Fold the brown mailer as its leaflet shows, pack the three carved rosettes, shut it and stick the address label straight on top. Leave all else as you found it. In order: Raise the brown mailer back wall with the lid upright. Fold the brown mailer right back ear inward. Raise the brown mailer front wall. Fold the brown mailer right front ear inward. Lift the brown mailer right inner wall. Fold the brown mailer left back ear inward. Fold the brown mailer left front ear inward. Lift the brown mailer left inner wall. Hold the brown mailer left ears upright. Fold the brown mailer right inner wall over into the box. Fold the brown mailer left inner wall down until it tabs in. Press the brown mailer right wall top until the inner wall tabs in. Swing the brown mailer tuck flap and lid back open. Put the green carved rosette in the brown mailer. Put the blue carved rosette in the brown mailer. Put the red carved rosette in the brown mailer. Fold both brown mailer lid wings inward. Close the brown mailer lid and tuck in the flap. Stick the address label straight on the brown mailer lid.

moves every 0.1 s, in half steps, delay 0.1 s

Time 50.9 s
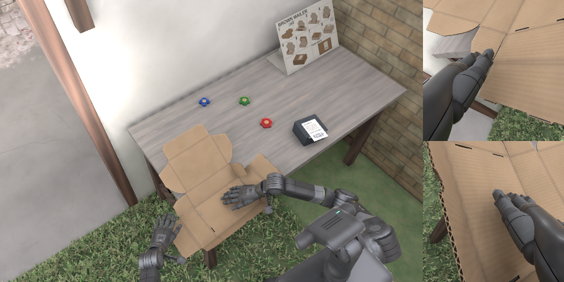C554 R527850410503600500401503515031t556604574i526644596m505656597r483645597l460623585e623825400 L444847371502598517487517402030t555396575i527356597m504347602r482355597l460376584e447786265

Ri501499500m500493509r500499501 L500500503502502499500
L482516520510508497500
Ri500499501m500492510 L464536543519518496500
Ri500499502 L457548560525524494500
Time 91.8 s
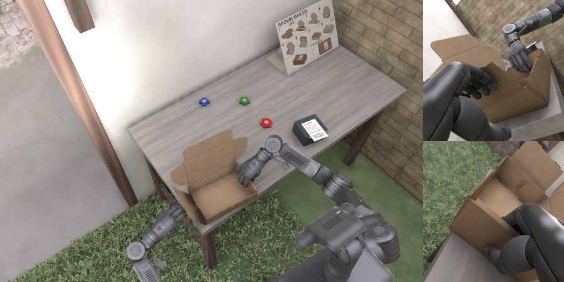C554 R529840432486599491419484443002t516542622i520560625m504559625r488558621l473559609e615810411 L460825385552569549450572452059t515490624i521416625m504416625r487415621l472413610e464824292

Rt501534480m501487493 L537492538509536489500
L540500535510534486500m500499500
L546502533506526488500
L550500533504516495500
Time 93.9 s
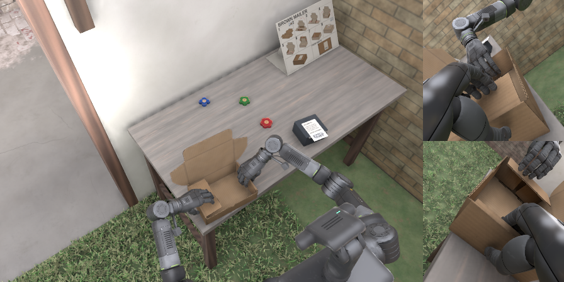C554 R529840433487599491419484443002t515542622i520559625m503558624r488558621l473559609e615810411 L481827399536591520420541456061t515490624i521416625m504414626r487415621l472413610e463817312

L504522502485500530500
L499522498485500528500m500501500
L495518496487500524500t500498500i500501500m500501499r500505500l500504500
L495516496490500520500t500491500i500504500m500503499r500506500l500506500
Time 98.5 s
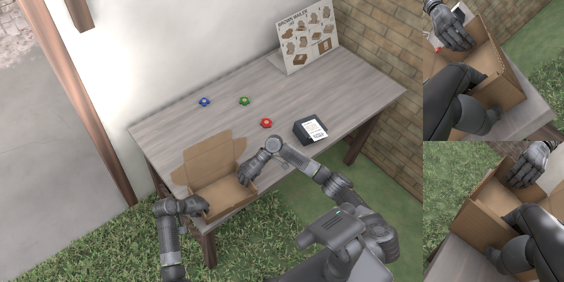C554 R529840433486599491419484444002t515541622i522559625m503558624r487558622l473559609e615810411 L477840397513599507413515452003t517459621i523441624m505440624r488440621l473437609e461814312

R506500501t496518492i498482492m501492497r500499500 L509498506t501481492i497510496m499503499
R511500509500496500500t495516493i499483493m500494498 L515498511502498499500t501483493i498509497m500502499r500502499
R519500523500494500500t496514494i501485494m500495498 L527500520502496499500t501485494i499508497
R528502536500494500500t495513495i500486495l500501500 L538500529502494499500t501487495r500501500
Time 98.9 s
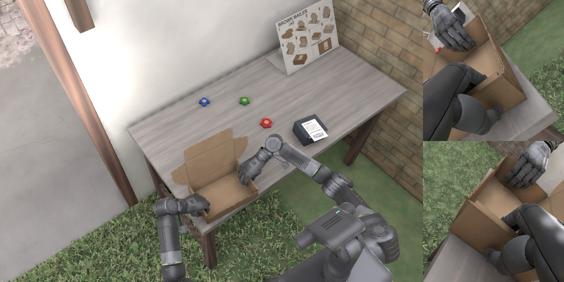C554 R531839434487599491420484443004t515540623i521559625m505558625r487558622l473559609e615809411 L479840398514599507414516452004t516459622i521440625m504439624r488439621l473437609e462815314

R534502544500492500500t496512495i499487495m500496498 L547498535500492500500i500507498m500502500
R536502548500492500500t496512496m500497499r500497499 L548498537500492500500t501487495i500506498m500501500
R532502541500492500500i500488496 L542500531501492502500t501488495r500502499
R525502529500494500500t496512496i500489496 L532500524503494500500t501489496
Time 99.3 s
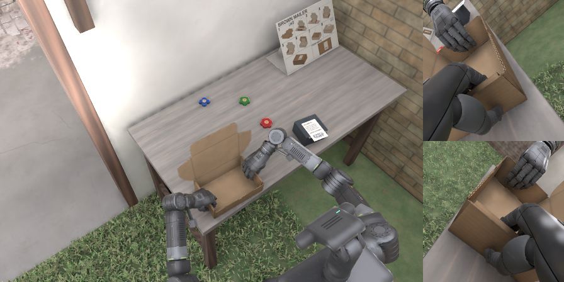C554 R537839444487599490422484439004t514539623i520558625m505558625r487557622l473560609e614804413 L487840405514599508416516448005t516460622i521440625m504439625r487439622l473437609e465816319

R516502516 L519500513t500495498i500503499m500501500r500501500
Lt500501500i500499500m500500501r500499500
Rt497511496 L503500500m500499500l500499500
Lt500501500i500498500m500498500r500498500l500498500
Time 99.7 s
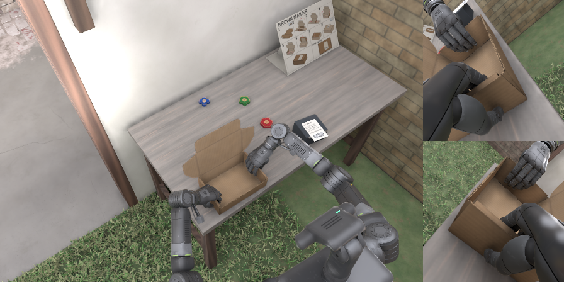C554 R540839447487599490423484438004t514539623i520558625m505558625r487557622l473560609e613803414 L490840408513599509417516446007t516461623i521439625m504439625r487439622l473437609e466816320

Lt500502500i500498500m500497499r500497500l500497500
Lm500498500
Lm500499500
Li500501500m500501500
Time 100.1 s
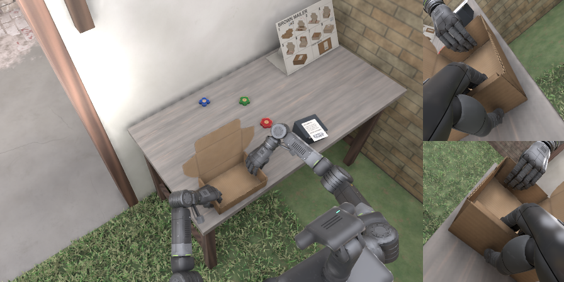C554 R540839447488599490423484438004t514539623i520558625m505558625r487557622l473560609e613803414 L490840408513599509417516446012t515463623i521437625m504436625r487436622l473434609e466817320

Lt500503501i500500501m500501500
Lt500505501i500499500m500500501l500499500
Lt500505501i500499500
Lt500504501i500499500m500499500
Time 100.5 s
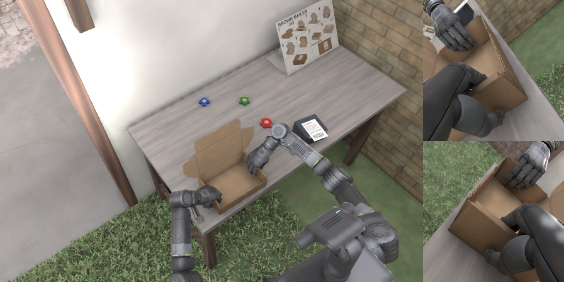C554 R540839447488599490423484438004t514539623i520558625m505558625r487557622l473560609e613803414 L490840408513599509417516446015t515467623i521437625m504437625r487435622l473434609e466817320

Rt498512495r500499500 L502496499492496499500
L503494500479492495500t500502501
L503492505471490494500t500501500
L503492505470490492500
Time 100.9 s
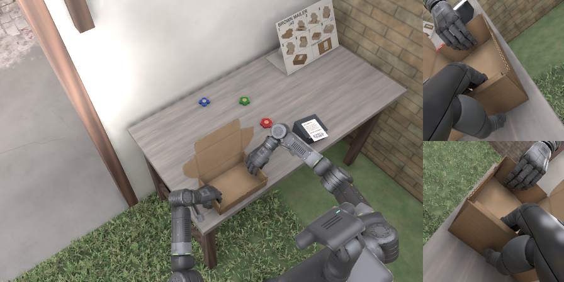C554 R540839447488599490423484438004t514539623i520558625m505558625r487557622l473560609e613803414 L490839408514599504419514443019t515470624i521436625m504436625r487435622l473433609e467815321

L504492502470490492500
L504492502468490493500
L502492503468488493500
L505492504468488493500
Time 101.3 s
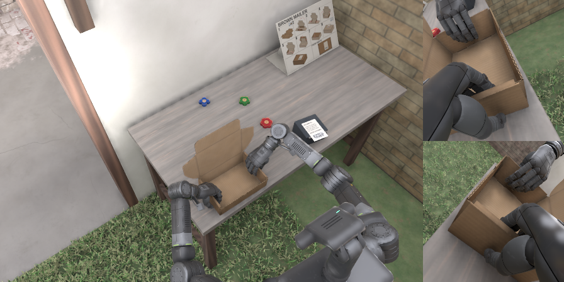C554 R540839447488599490423484438004t514539623i520558625m505558625r487557622l473560609e613803414 L491838408521596481424504435019t515470624i521436625m504436625r487435622l473433609e469810330

L504494502470488492500
L504492502470490492500
L501500502475492493500
L501508502
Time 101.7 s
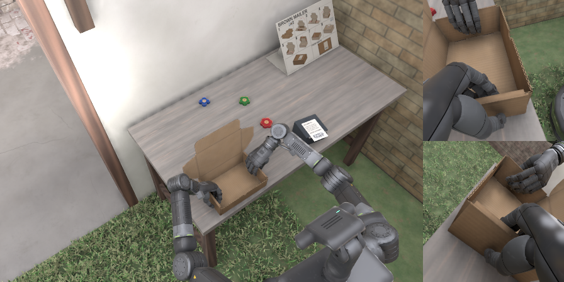C554 R540839447488599490423484438004t514539623i520558625m505558625r487557622l473560609e613803414 L492836408529588463429493430019t515470624i521436625m504436625r487435622l473433609e471806337

L502510499
Rt499513496 L500508497
hold
Rt499512496i500490496 Lr500501500
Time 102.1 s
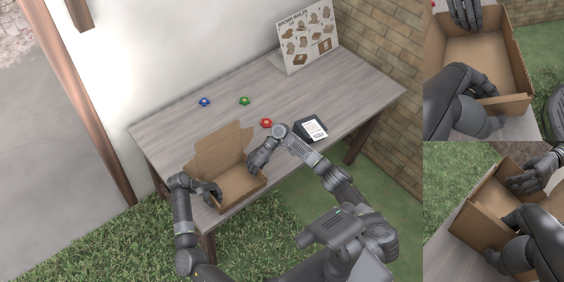C554 R540839447488599490423484438004t515539623i520558625m505558625r487557622l473560609e613803414 L492837408529587461430492429019t515471624i521436625m504436625r487435622l472433609e472806337

Rt499506498i500495498m500499499r500499500 Lt500496500i500505500m500504500r500505500l500504500
Rt500499500i500499500m500499500r500500499
Ri500501500m500501500r500501500l500501500 Lt500501500i500505500m500504500r500505500l500504500
Rt500498500i500501500m500502500r500502500l500502500 Lt500501500i500505500m500504500r500505500l500504500
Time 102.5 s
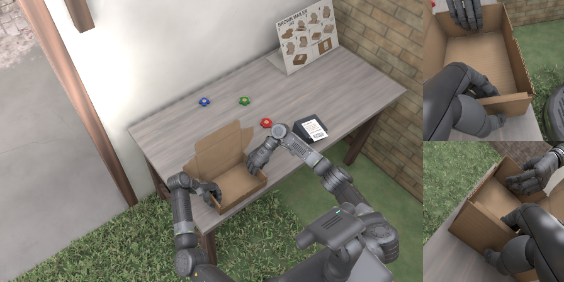C554 R540839447488599490423484438007t515538623i520560626m505559625r487558622l473560609e613803414 L492837408529588462430492429014t515470625i521441625m504440625r487440622l472437609e471806337

Rt499498500i500502500m500503500r500503500l500503500 Li500505500m500504500r500501500l500499500
Rt500497500i500503500m500503500r500504500l500504500 Li500505500m500505500r500499500
Rt500496500i500503500m500503500 Li500506500m500505500
Rt500498500 Lm500505500
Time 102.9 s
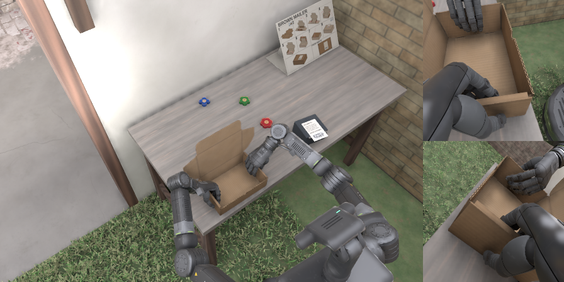C554 R540840447488599490423484438013t515535623i520563626m505562625r487561622l473564609e613803414 L492837408529588462430492429011t515471625i521446626m504444625r487440622l472436609e471806337

Ri500501499 Lt500494499i500502499m500501499r500502499
Lt501488497i500504497m500501498
Lt501482494i499507496m500503497r501502499
Ri499499500 Lm500505498r501502499
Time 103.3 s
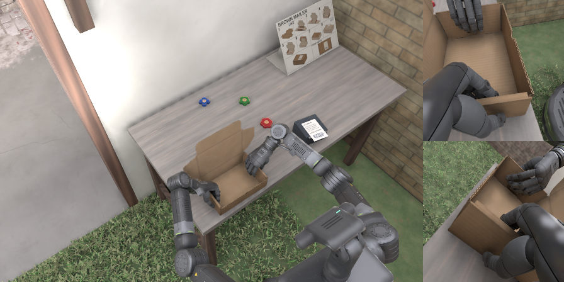C554 R540840447488599490423484438016t515534623i520566625m505564625r487563622l473565609e613803414 L492838408529588462430492429006t515468624i521449625m504445625r487441621l472436609e471806337

Ri499498500 L500506497t502484495i499508497
L500512497
L500518497
Rm501499500 L500524497
R500498497495502493500i501498500m501499500 L499528496r500501500
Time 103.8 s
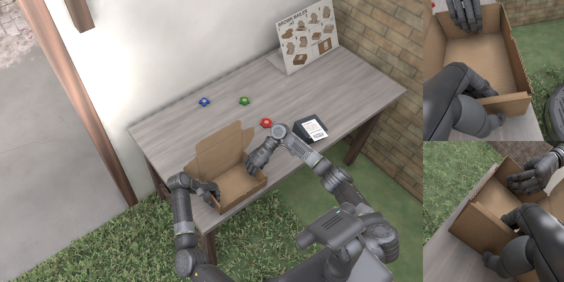C554 R540840446488599490423484438016t515534623i519565625m505564625r487563622l473565609e613803414 L492838408529588462430493429006t515468624i520449625m504446625r488442621l472436609e472806337

R501496492488508484500m501498499 L499534496
R502492486483514476500i501497500 L499536496
R503492483482516471500m500499499
R501492484482516471500
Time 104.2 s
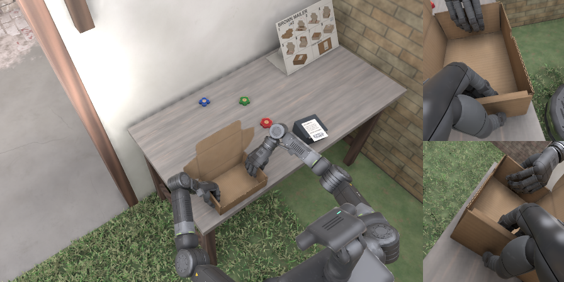C554 R541839444498598483418489444015t514533623i520563626m506563625r487563622l473565609e610801414 L492838409528589463429493430005t517469624i520450625m504446625r488442621l472436609e472806337

R502494486481516474500m499499500
R502494486481518474500i500501500m499500500
R501494484481516474500t501502499 L498532494
R503494483480516472500t502503499
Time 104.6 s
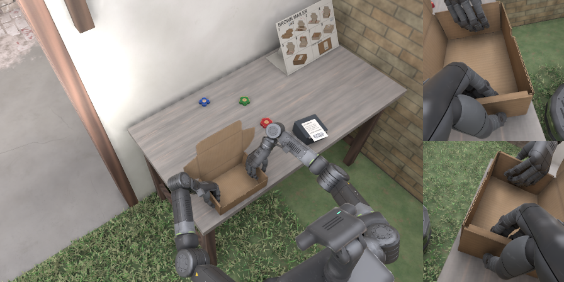C554 R542837441514594470411498455017t513531624i520563625m505563624r487564623l473565609e607799415 L492838409528589463429493430006t517469624i520450625m504446625r488442621l472436609e472806337

R503494483481516474500r500498499
R501496487485512479500t504505499
Rt504506499r501498499
R498500497498502497500t505506499r501498500
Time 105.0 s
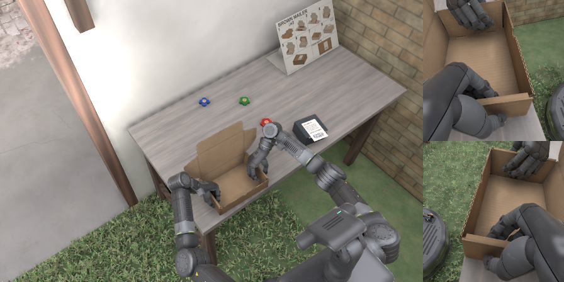C554 R543836437525587458408508463018t512530624i520563625m505563624r486563622l473565609e604798415 L492838409527589463429493430006t516469624i520451624m504446625r488442621l472436609e472806337

R499500498t505507498
Rt506508498
hold
Rt506508498
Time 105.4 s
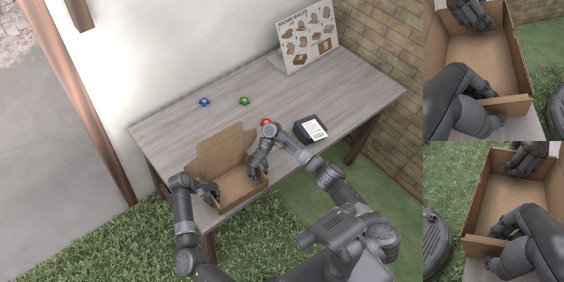C554 R543836437525587458408509463017t513531623i520563625m505563624r487562622l473565609e605798415 L492838409527589463429493430006t516470624i520451624m504446625r488442621l472436609e472806337

R497502500
R500506500500502500500t506509498r500499500
R500508500500504500500t506509498
R502510499498506501500t507509498r499499500
R502508499
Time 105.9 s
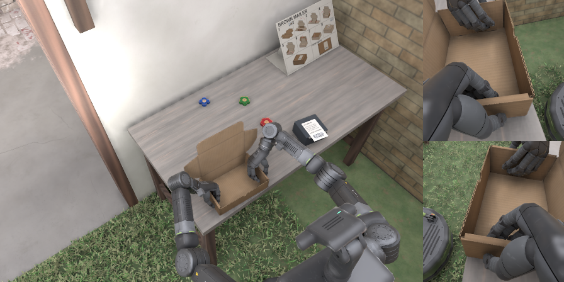C554 R544837438525587458407509464016t513532623i520563625m505563624r487562622l473565609e606799414 L492838409527589463429493430006t516470624i520451624m504446625r488442621l472436609e472806337

Rt507509498
Rt507509497
Rt506503500i501498500m499500501r501497499
Rt502498501i501495500m499497501r501498499l500496501
Rt501497501i500495500m500496501
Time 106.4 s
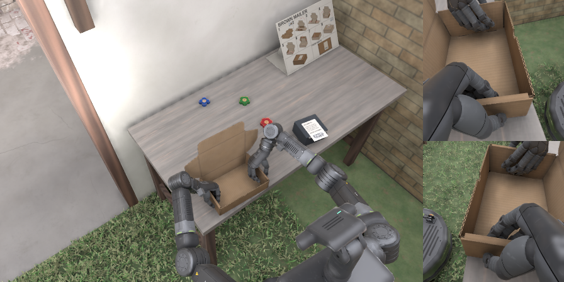C554 R544837437524587458407509465016t514532624i521562626m504563625r487562622l473565609e606799414 L492838409527589463428492431006t516470624i520451624m504446625r488442621l472436609e472806338

Ri500494500m500495500l500495500
Ri500494500m500494500l500501500
Ri500494500m500494500
Ri500494500m500494500
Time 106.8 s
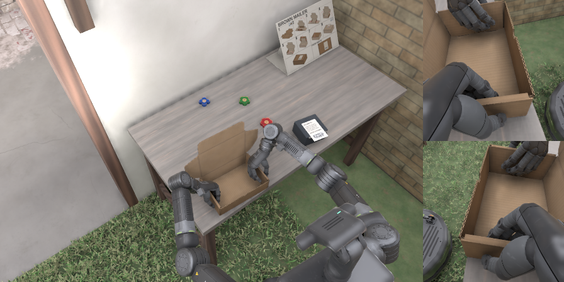C554 R544837437524587457407508465012t514529624i521555626m504557626r487561621l472563610e606799414 L492838409527589463428492431006t516470624i520451624m504446625r488442621l472436609e472806338

Rt501506499i500497499m500498499l500499500
Rt502513497i499495497m500498498
Rt502518494i499494496m500497497r500498500l500498499
Rl500498499
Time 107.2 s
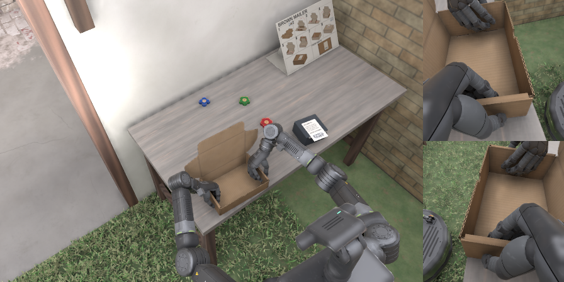C554 R544837437524587457407508465007t515531624i521551625m504555626r487560621l472563610e606799414 L492838409527589463428492431006t516470624i520451624m504446625r488442621l472436609e472806338

R498508501t502516495i499492497m501495498
R498514501m501494498r500498499l501500500
R498518501t502516495
R500524503i500493497m500496498
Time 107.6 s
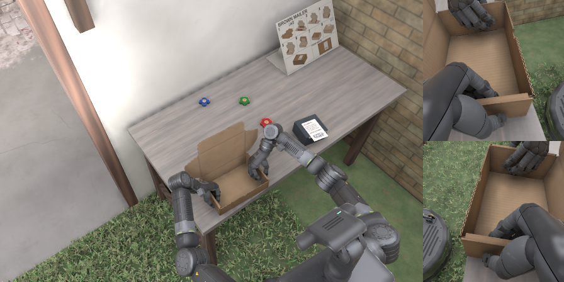C554 R544838437524588458407508465005t515532624i520551625m504554625r487559621l472562609e606799414 L492838409527589463428492431006t516470624i520451624m504446625r488442621l472436609e472806338

R501528502
R501534502t501515496i500494498 Lt501484496i500505498m500502499l501500500
R501536502t500506498i499498499m500499499 L498534494t500493498i500502499m500501499e497510490
R501536502t499500500i499500500m500500501r500501500 L498536494t500501500i500499500m500499500r500499500l500499500
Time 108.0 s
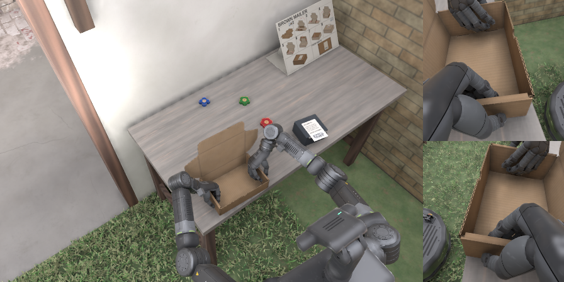C554 R544838437523588459407508464006t516532624i521551625m504554625r487558621l473562609e606799414 L493838409527589463428492431006t516470624i521451624m504446625r488442621l472436609e472805338

R503536500t499499500i499502500m500502501r500502500l500501500 L497538495t500501500
R504534499i500503500m500503500r500503500l500503500 L495538493t500501500i500498500m500498500r500497500l500497500
R506534498t499500500i500503500m500503500r500503500l500504500 L494538492t500501500i500497500m500497500r500497500l501497500
R506534498t499498499i500505500m500505500r500505500l501505500 L496538491t500503499i500494500m500494500r500495500l501495500
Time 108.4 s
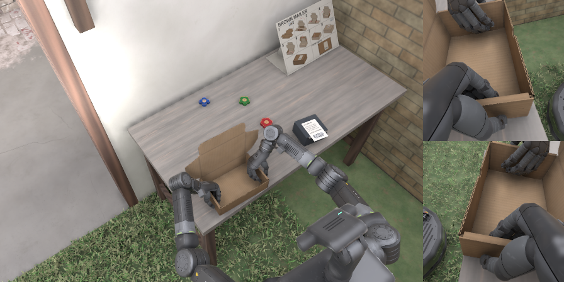C554 R543840438521590462407507465011t516528624i520552624m504556625r487560621l472563609e607800414 L493839409526590465429493430011t516473624i521450624m504445624r488440621l471435609e472806337

R507534500t499491499i500515500m500512500r500510501l501510500 L496538491t499508500i500483501m500487501r500490500l501490500
R509534499t499485499i501519501m500515500r500512501l501513500 L496538491t499514500i500480501m500484501r500488500l501488500
R509534499486504490500t499489500i501515501m500513500l500509500 Lt499509500i500484501m500487501
Rt500497500r500505500l500503500 L495538489t500502500r500495500l502498500
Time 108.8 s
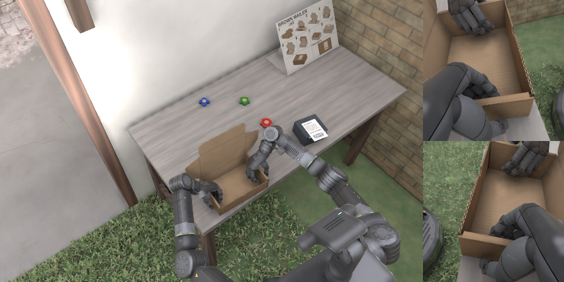C554 R542840438520591463407507465037t515517624i521569625m504570625r487571621l472576609e607801414 L493840409525591467429494430038t515484624i521431625m504430625r488428621l471423609e471806336

Rt500503501i500503500r500504500 Lt500496500
Rt500504501r500504501
Rr500504501l501500500 Lt500497500l501501500
R510524497 L495530489
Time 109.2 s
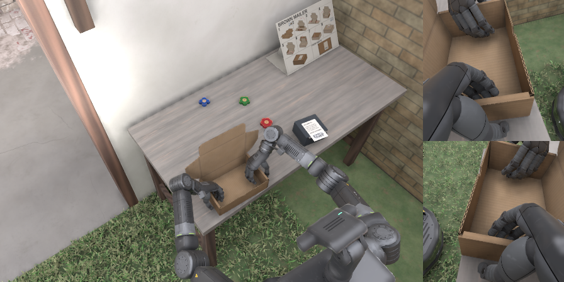C554 R542840438520591463407507465041t515518625i521574625m504575625r488573621l471577609e607801414 L493840409525591467429494430041t515482624i521426625m504426626r488425621l472423609e471806336

R510502497r500504501 L495516489
R509470499t500502500r500499500l501497500e497480510 L496506491
R507430500t500506499i500498500m500499500r500496500e500464514 L496506491
R501396502493508497500t501512498i500495500m500497500
